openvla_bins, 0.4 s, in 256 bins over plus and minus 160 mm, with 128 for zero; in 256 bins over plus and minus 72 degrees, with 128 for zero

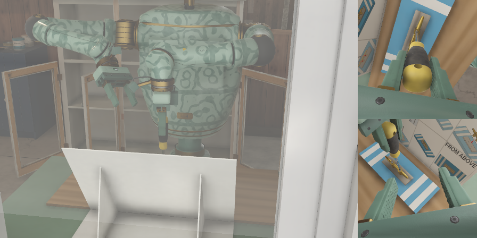R -164 -52 1296, 43 83 -37, -70 4 -72, 60. L -48 29 1257, -1 94 34, 1 -34 94, 33. Base. Camera 681, 0 -94 -34

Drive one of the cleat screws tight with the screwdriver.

128 128 128 128 128 128 139 129 128 127 128 185 148 53 128 128 128
